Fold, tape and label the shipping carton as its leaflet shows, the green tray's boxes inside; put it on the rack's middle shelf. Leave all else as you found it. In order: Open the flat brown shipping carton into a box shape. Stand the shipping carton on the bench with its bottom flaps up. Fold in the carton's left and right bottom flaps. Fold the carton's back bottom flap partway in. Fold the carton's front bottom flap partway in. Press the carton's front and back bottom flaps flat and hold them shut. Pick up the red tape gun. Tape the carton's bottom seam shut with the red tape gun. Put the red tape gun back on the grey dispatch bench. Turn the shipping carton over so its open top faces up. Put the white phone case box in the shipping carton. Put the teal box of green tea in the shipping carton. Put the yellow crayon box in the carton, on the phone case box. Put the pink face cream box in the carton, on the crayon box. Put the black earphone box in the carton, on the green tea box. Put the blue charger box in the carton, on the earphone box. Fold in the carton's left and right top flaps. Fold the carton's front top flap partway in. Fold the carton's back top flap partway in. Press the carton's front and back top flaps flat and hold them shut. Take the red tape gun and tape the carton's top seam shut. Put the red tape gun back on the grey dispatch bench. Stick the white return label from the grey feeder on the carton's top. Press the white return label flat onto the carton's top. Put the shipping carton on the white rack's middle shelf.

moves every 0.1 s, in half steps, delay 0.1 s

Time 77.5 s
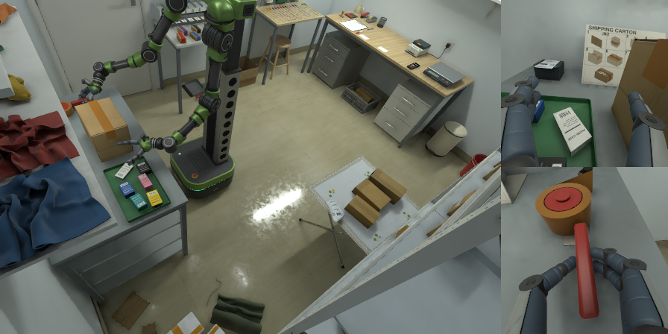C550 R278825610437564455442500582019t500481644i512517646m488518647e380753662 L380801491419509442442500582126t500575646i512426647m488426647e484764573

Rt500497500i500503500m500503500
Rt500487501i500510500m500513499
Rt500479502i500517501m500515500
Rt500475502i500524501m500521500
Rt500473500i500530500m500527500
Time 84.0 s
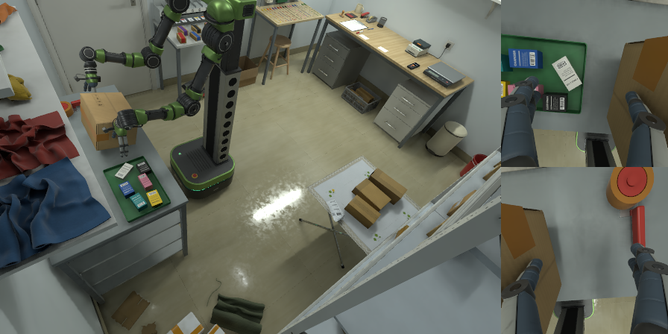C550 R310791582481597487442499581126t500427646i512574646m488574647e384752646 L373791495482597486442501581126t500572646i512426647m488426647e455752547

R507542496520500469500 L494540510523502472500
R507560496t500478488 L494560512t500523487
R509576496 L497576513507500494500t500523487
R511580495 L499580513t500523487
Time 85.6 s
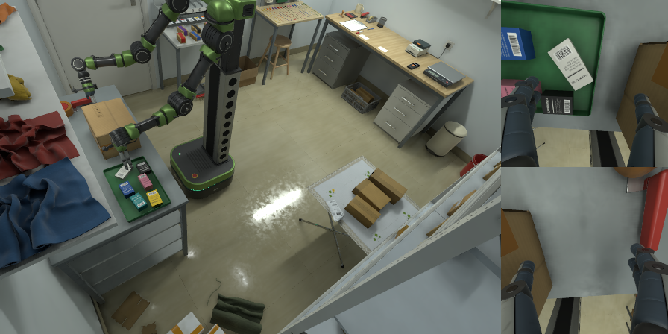C550 R306810589500600500442500581126t500420643i512574646m488574647e373744643 L377810490500600500442500581126t500580643i512426647m488426647e448744537

R501498504 Lt500498501
hold
hold
hold
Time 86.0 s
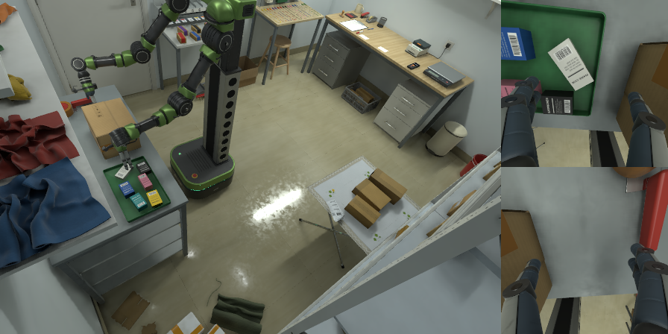C550 R306810589500600500442500581126t500424645i512574646m488574647e373744643 L377810490500600500442500581126t500575645i512426647m488426647e448744537

R502500502491500514500 L503500503490500512500
R505500503481500527500 L505500505481500527500
R509500504474500539500 L508500506474500539500
R512498506469500544500 L508498508469500544500
R512498506469500544500 L508498508467500544500
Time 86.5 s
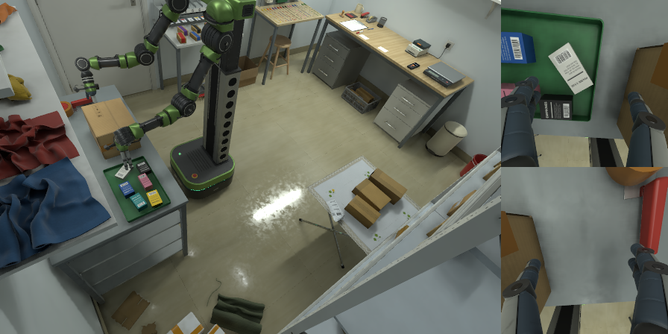C550 R306810589490599493442500581126t500424645i512574646m488574647e379749646 L377810490490599493442499581126t500575645i512426647m488426647e453749542

R509500504467500544500 L506500509467500544500
R507502503467500544500 L506502507467500544500
R507502503467500544500 L505502505467500544500
R507502503467500546500 L505502505467500544500
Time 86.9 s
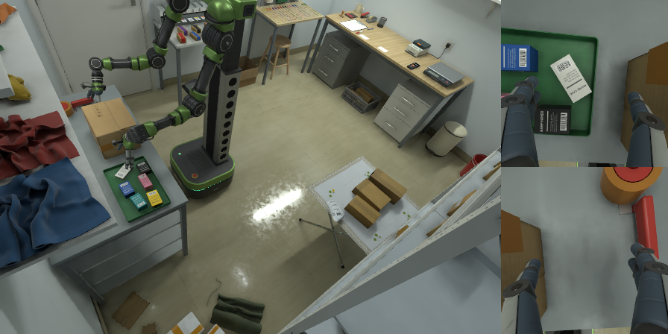C550 R307810589467591476442500581126t500424645i512574646m488574647e393757654 L377810491467591477442500582126t500575645i512426647m488426647e465757553

R509502504467500546500 L506502507467500544500
R509504504467502546500 L506502507467500546500
R509504504467500544500 L506504507467500546500
R507504503467500544500 L505504505469500546500
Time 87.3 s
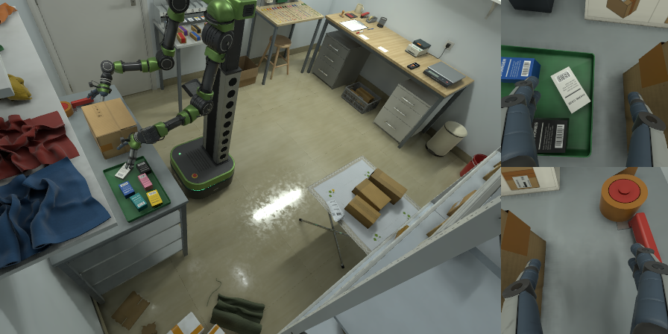C550 R307810589446575461442500581126t500424645i512574646m488574647e405762660 L377810491446576462442500582126t500575645i512426647m488426647e474762563

R507504503469500544500 L505504505469500546500
R507504503469500546500 L503504505469498544500
R507506503469502546500 L503506505467498544500
R505506503467502546500 L503506505467498544500
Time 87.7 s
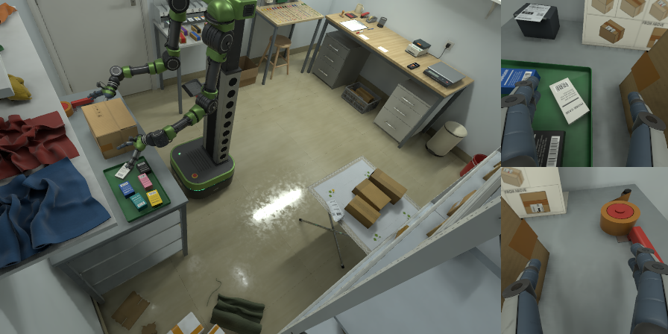C550 R308810588431553450441500581126t500424645i512574646m488574647e413763664 L377811492430553452443499582126t500575645i512426647m488426647e480763569

R505506503467500544500 L505506505467500544500
R505506503467500546500 L505506505467500546500
R505504503469500544500 L505504503469500544500
R503502503477502534500 L504502501476498532500
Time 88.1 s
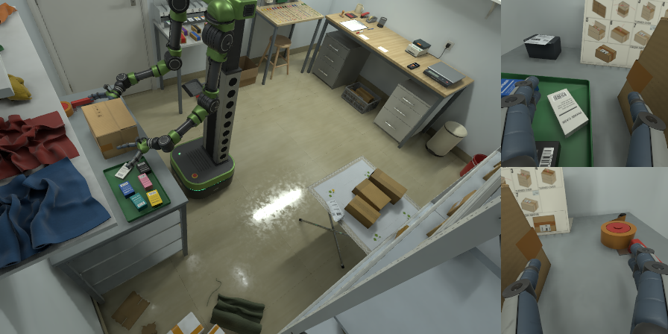C550 R308811588422526443441500581126t500424645i512574646m488574647e415764665 L377811492421526445443499582126t500575645i512426647m488426647e482764571

hold
hold
L502498502497500503500
hold
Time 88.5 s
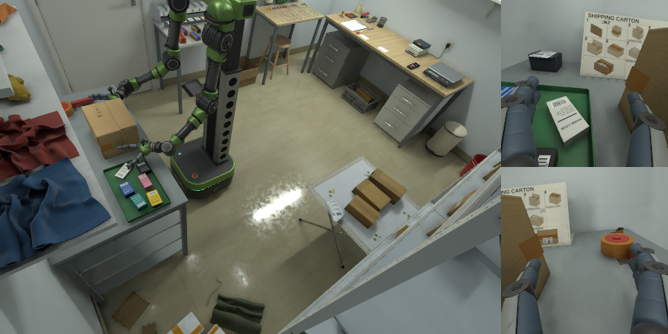C550 R308811589419509442442500582126t500424645i512574646m488574647e413763664 L377811492419510442442500581126t500575645i512426647m488426647e480763569

hold
hold
hold
hold
R512498489 L493498514
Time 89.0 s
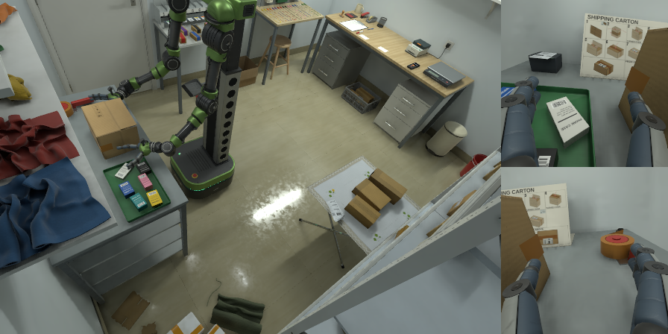C550 R308811589419508442442500582126t500424645i512574646m488574647e413763664 L377811492419509442442500582126t500575645i512426647m488426647e480763568

R522498479 L485498526
R528498471 L481498533
R524496472502500498500 L481494533
R518478480505500493500 L486476521505502495500
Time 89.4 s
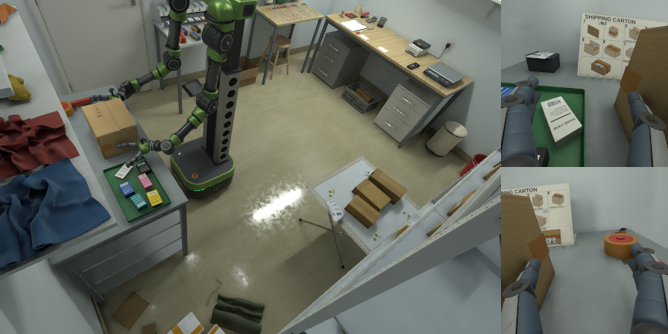C550 R311811585419508442442500582126t500424645i512574646m488574647e414763664 L375811496419509442442500581126t500575645i512426647m488426647e480763570

R510458488510500488500 L490456512510502488500
R507446494516498478500 L495448507518502478500
R503448497522498469500t500494498 L499450506522502469500t500506497
R502456500527500463500t500492497 L499456504527500463500t500509496
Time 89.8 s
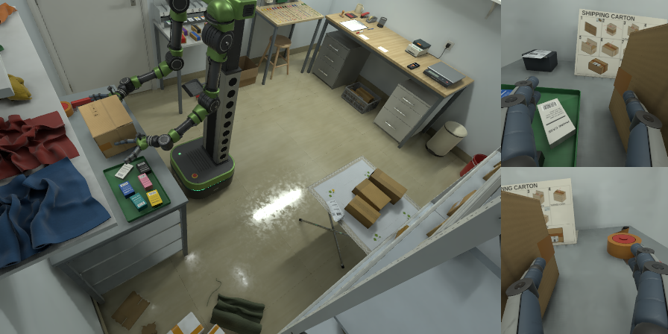C550 R312806583420518443442500581126t500431648i512574646m488574647e418764666 L373806497419518444443500582125t500568648i512426647m488426647e483764573

R500462500528500461500t500490496 L498462502528500461500t500511496
R500468498530502459500t500489495 L498468500530500459500t500512495
R500472498530500459500t500487494 L498472500530500459500t500513495
R500476498530500459500t500486494 L498476500532500458500t500514494
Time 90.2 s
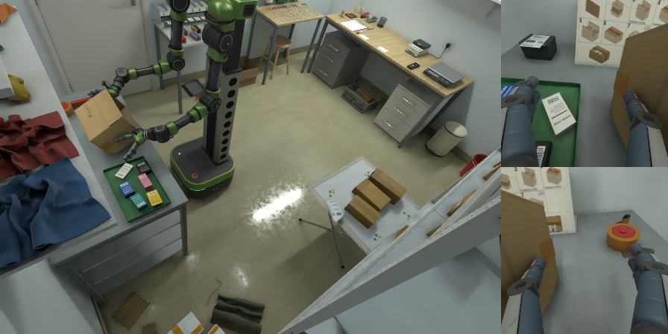C550 R312801583426542447442500581126t500431648i512574646m488574647e419764666 L373801497426542448443500582126t500569648i512426647m488426647e484764574

R500480498530500459500t500485493 L498480500532500458500t500515493
R499484496529500457500t500484493 L496484501532500458500t500515493
R501488496529500457500t500484493 L496488501530500459500t500516492
R501490496529500457500t500484492 L497490503530500459500t500516492
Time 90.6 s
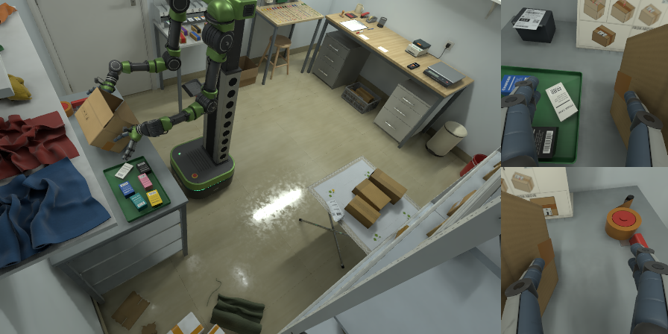C550 R311799583438565456442500582126t500429647i512574646m488574647e414763663 L373799497438565456442500582126t500570647i512426647m488426647e479763570

R501492496531500456500t500483492 L495490503532500458500t500517491
R501494494531500456500t500483491 L495492503532500458500t500518491
R501494494529500457500t500482491 L495494503532500458500t500518491
R501496494529500457500 L495498503532500458500t500519491
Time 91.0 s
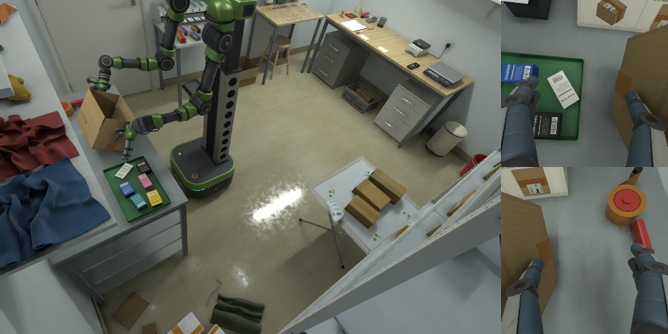C550 R311799583454583469442499582126t500428647i512574646m488574647e404761658 L373799496455583468442500581126t500572646i512426647m488426647e471761562

R501498494529498457500t500481490 L493498504532500458500
R500498492529498457500 L493498504532500458500t500518491
R502498491529498457500t500480490 L493498504532502458500t500518490
R502500491529500457500t500480489 L493500504532502458500
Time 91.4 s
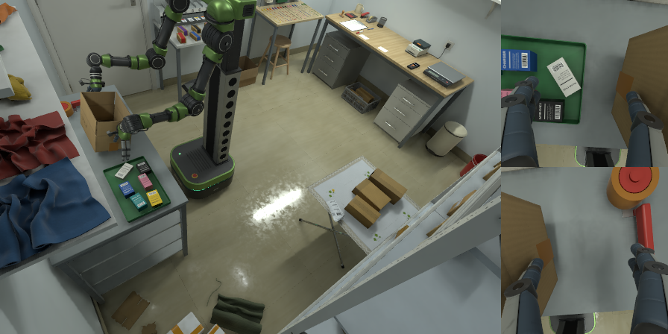C550 R310799583474595483442499582126t500428647i512574646m488574647e392756651 L373799496475595481442501581126t500573646i512426647m488426647e461756553

R502502491529500457500t500480489 L491502504532500460500t500519489
R502506489529500457500 L491506504532500460500t500520489
R502512489526498459500 L491512506531500462500t500520489
R504524491518498469500t500480489 L494524508524502472500t500520489
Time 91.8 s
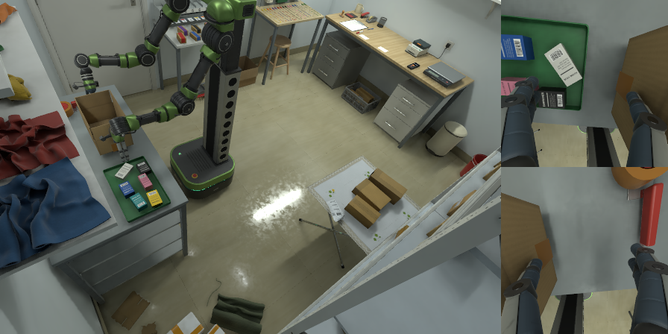C550 R310801583496600499443498582126t500426646i512574646m488574647e379748643 L373801495497600497442501581126t500573646i512426647m488426647e450748543

R507538494 L496538509t500521489
R509548496 L498548511
R509552496 L499552513504500499500
R509546496t500479488 L499546513t500521488
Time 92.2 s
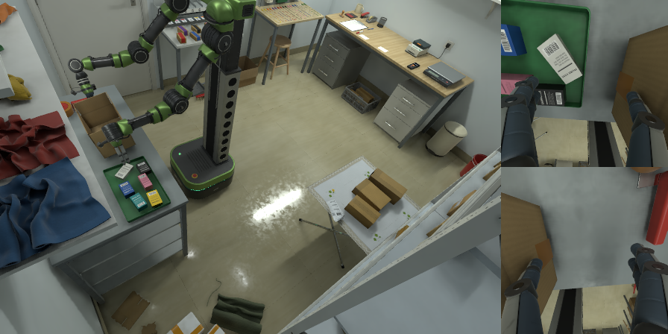C550 R310807583506600506442499582126t500427646i512574646m488574647e371741638 L372807495507600505442500582126t500574646i512426647m488426647e443741537

R506536499 L499536506t500521488
R490524521t500478487 L515524484
R474512541 L529512463t500522488
R474504541500500498500 L531506462
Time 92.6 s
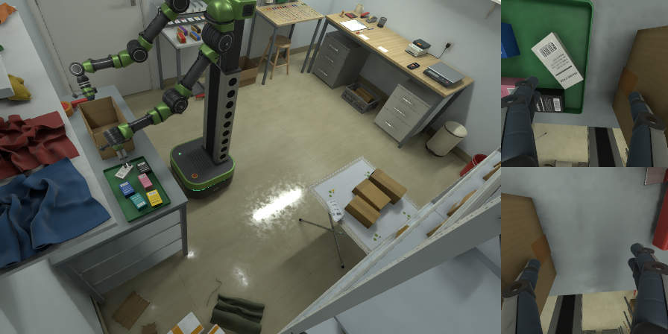C550 R309813585506600505442499581126t500421643i512574646m488574647e370740638 L374813494507600505442500581126t500579644i512426647m488426647e442739536

R482498529t500489493 Lt500511492
Rt500503502 L514496489t500497502
Rt500515509 Lt500485509
Rt500517510 Lt500483510
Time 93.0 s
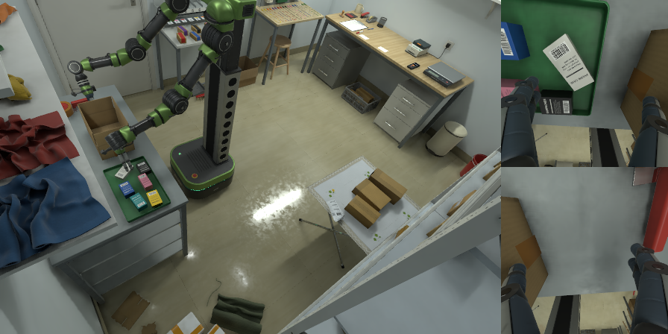C550 R306813589507600505442500581126t500409636i512574646m488574647e367739639 L377813490507600506442499582126t500591637i512426647m488426647e443738533

Rt500513507 Lt500487507
hold
Lt500497501
hold
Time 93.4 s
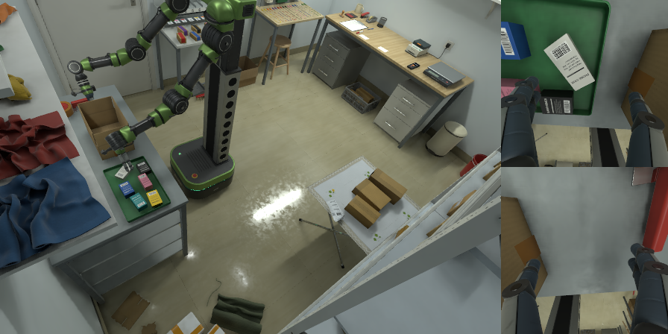C550 R306813589507600505442500581126t500424645i512574646m488574647e367738639 L377813490507600506442499581126t500576646i512426647m488426647e443738533

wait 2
R495470513494500510500 L509468494490498510500
R487444525487500517500 L517436486481498523500
R483422543481500527500 L531412483473496533500
R484416555478500530500 L544404488471496537500
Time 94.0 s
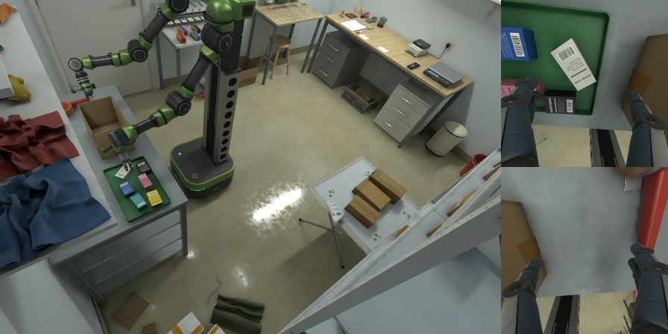C550 R304809590502600502442500581126t500425645i512574646m488574647e370741642 L377808488501600500441500581126t500575646i512426647m488426647e446742535

R486426567478500530500 L561412499470496540500
R487438579478500530500 L576422508470496540500
R488452591480500529500 L593436520468496540500
R490462601480500529500 L607446531468496540500
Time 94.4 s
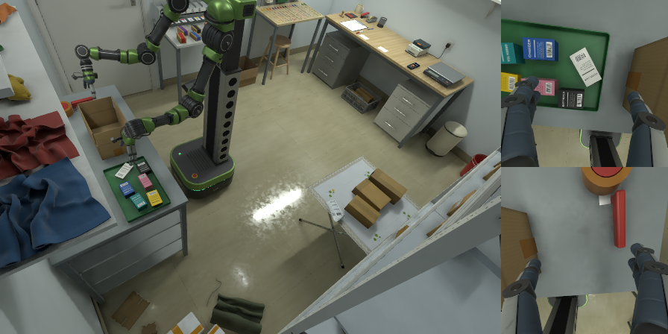C550 R301797600486598490442500581126t500425645i512574646m488574647e379750651 L386795487480597484439501580126t500575646i512426647m488426647e461754546

R491466607480500529500 L617452537468496540500
R493468608478500530500 L622456542468496540500
R492470610478500530500 L622456542468496540500
R492472610480500529500 L624458542468494540500
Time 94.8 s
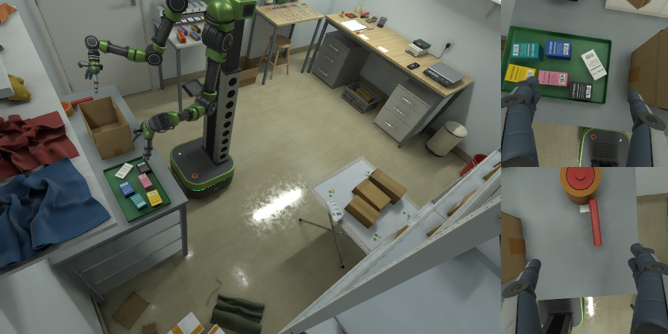C550 R299792616470593479442500581126t500425645i512574646m488574647e388756660 L403787492460586468438501578126t500575646i512426647m488426647e479762564

R492472608480502529500 L622458540470494540500
R491472605482502529500 L617460539469496538500
R495480579486502521500 L587470530476496528500
R496488548491500514500 L551482517
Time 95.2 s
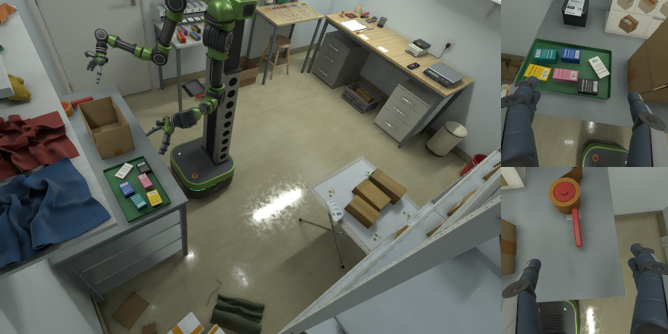C550 R298787633456584469442500582126t500425645i512574646m488574647e395759667 L422781497445569454436500577126t500575646i512426647m488426647e491764586

R500494518 L522492507494498508500
hold
hold
hold
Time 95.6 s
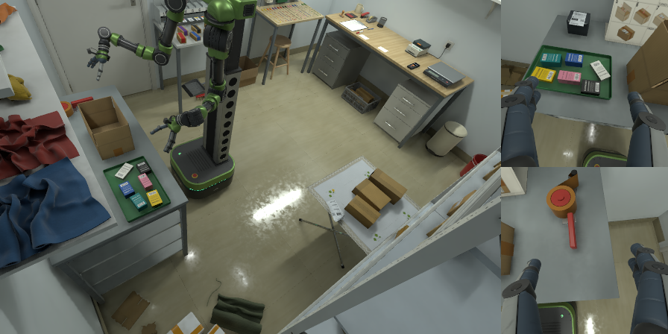C550 R297787637453582467442500582126t500425645i512574646m488574647e397760669 L426779499442564450435500576126t500575646i512426647m488426647e493763594

hold
hold
hold
L502502500
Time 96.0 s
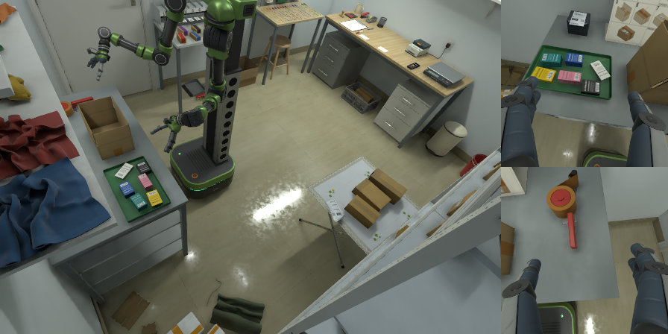C550 R297786637453582467442500582126t500425645i512574646m488574647e398760669 L426779499442564450435500576126t500575646i512426647m488426647e493763594

L502502500
hold
hold
hold
B504505500
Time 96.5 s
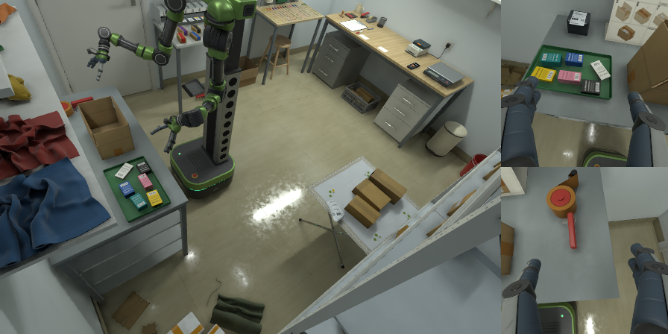C550 R297787637453582467442500582126t500425645i512574646m488574647e398760669 L426779499442564450435500576126t500575646i512426647m488426647e493763594

B513515500
B523527501
R502498489502500500500 B531537501
B537544502
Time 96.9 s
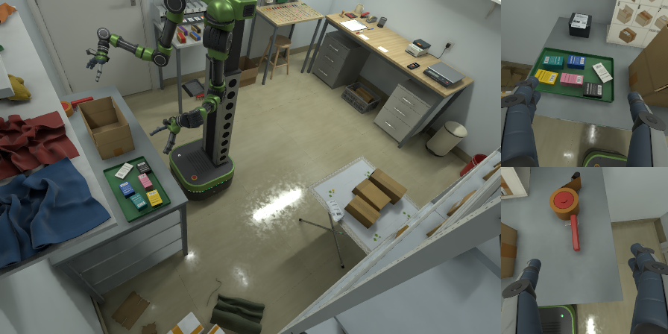C550 R297786631453581466442501582126t500425645i512574646m488574647e397760662 L425778494442564450435500576126t500575646i512426647m488426647e492763587

B540548501
B539547501
R501500506 B536543501
L504494509 B530535501
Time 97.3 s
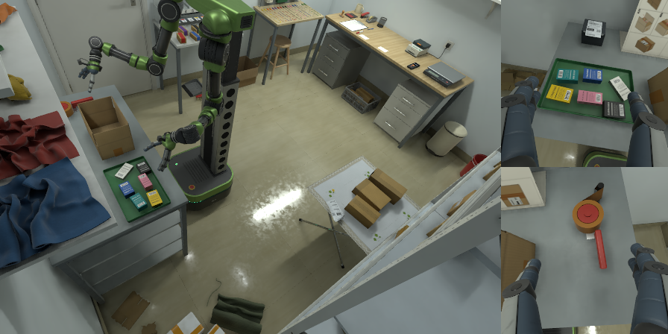C550 R295787603453582467442500581126t500425645i512574646m488574647e395760637 L424780466442565450435500576126t500575646i512426647m488426647e490763562

B522526501
B512515501
hold
hold
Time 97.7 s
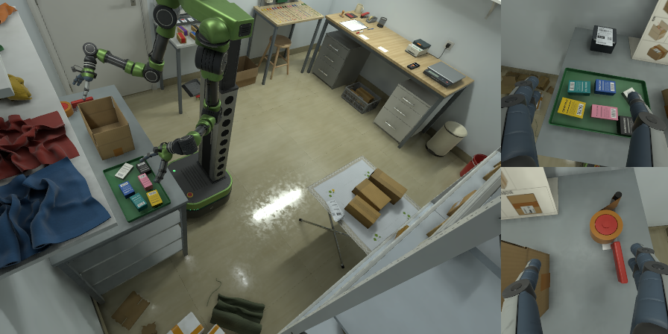C550 R293787588453582467442499581126t500425645i512574646m488574647e394760622 L423780451442565450435500576126t500575646i512426647m488426647e489763548

hold
hold
hold
hold
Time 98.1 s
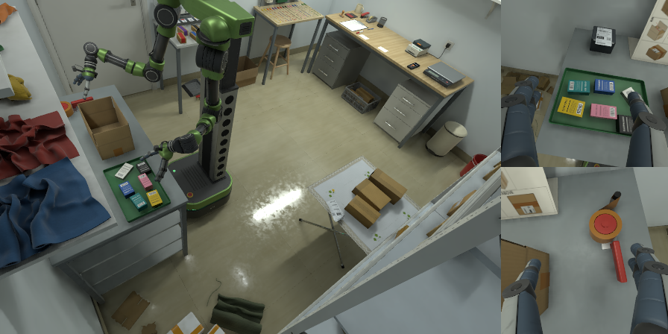C550 R294786590453582466442500581126t500425645i512574646m488574647e394760622 L423779453442564450434500576126t500575646i512426647m488426647e489763548

hold
hold
hold
hold
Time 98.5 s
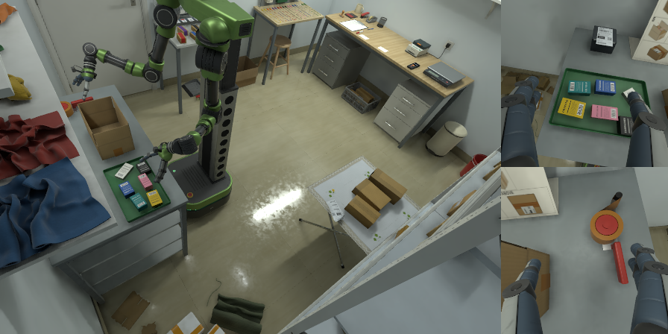C550 R293787588453582467442500581126t500425645i512574646m488574647e393760622 L423779451442564450434500576126t500575646i512426647m488426647e489763547

hold
hold
hold
L471518519513496493500t500496500i500504500m500504500
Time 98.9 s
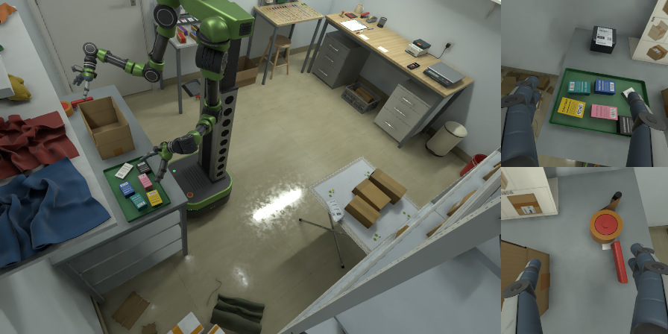C550 R293787589453582466442500581126t500425645i512574646m488574647e393760622 L423779452442564450434500576126t500575646i512426647m488426647e489763547

L441538538528494486500t500488500i500512500m500512500
L414556556538490479500t500488500i500512500m500512500
L403562563542488476500t500489500i500511500m500511500
L398566566541484474500t500489500i500511500m500511500
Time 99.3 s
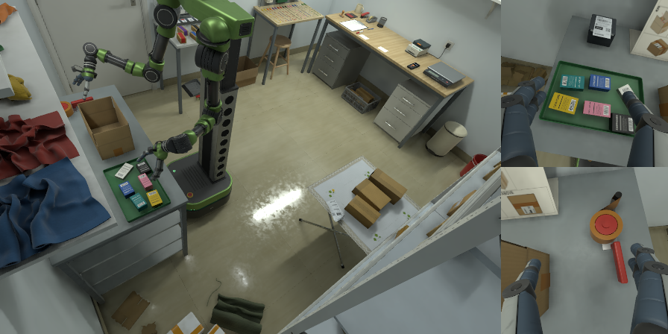C550 R294786589453582467442500581126t500425645i512574646m488574647e393760622 L416784456448573456432496573111t500565646i512437647m488437647e490763545

L396568566539482473500t500489500i500511500m500511500
L394568569539480473500t500489500i500511500m500511500
L394568569537476473500t500489500i500511500m500511500
L396568568535474474500t500498500i500502500m500502500
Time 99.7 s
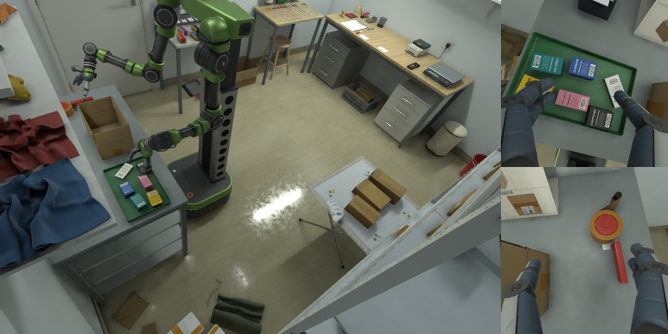C550 R293787589453582467442500581126t500425645i512574646m488574647e393760622 L400795466463588469425491565085t500552646i512449647m488449647e489764537

L398568566533470474500t500485498i500511499m500512499
L403568563531468475500t500496500i500504500m500504500
L414568554527466475500t500486498i500512499m500512499
L437572539525464476500t500503500i500499500m500498500
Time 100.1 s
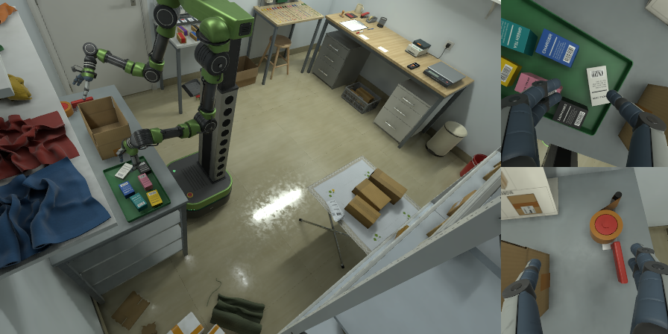C550 R293787589453582467442500581126t500425645i512574646m488574647e394760622 L385806477481596482414493551064t500540645i512459647m488460646e480764528

L462572523521464477500
L484554512517474484500
Lm500498500
L500510502503494497500
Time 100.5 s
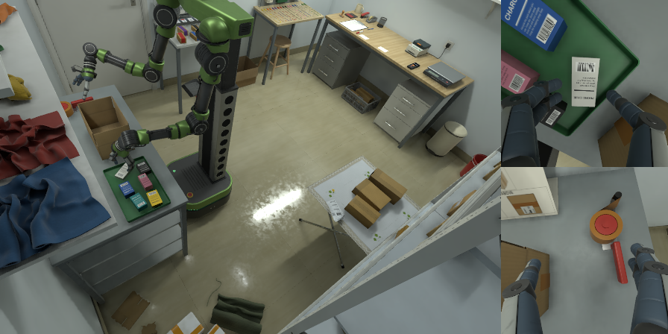C550 R293787589453582467442500581126t500425645i512574646m488574647e394760622 L377818482496600492406500534066t500542645i512459647m488459646e470763524

hold
hold
hold
hold
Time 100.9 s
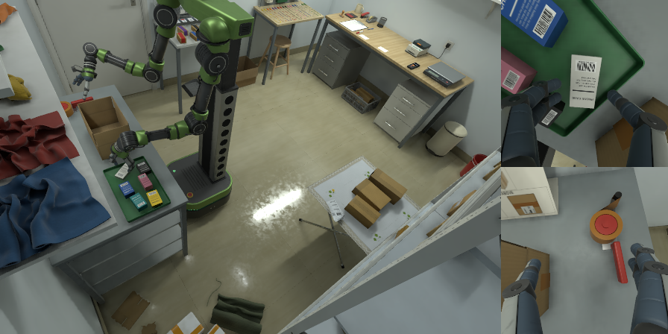C550 R293787589453582466442500581126t500425645i512574646m488574647e394760622 L376819482498600493405500531067t500543645i512458647m488458646e470763523

hold
hold
L502500498
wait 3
L502498500
hold
hold
L504524501
L505550503
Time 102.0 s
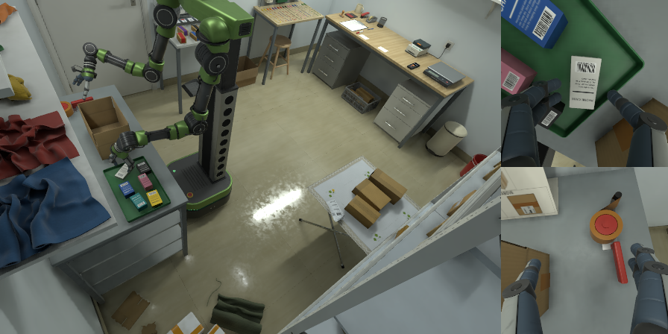C550 R293787589453582466442500581126t500425645i512574646m488574647e394760622 L376819482498600493405500531067t500543645i512458647m488458646e469762523

L505560503
L505552503
L502532502500500502500
hold
